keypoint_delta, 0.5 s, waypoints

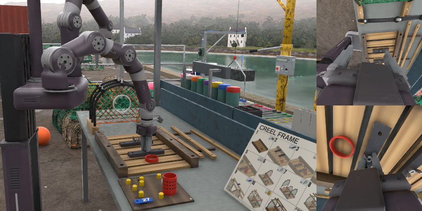R -48 545 1507, -1 100 0, -79 -1 61, 20. L -292 173 1837, 0 100 0, 99 0 10, 94. Base. Camera 591, 0 21 98, 100 -2 0

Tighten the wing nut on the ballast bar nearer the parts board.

R500499501531501484469500513 L500500500 B499500500
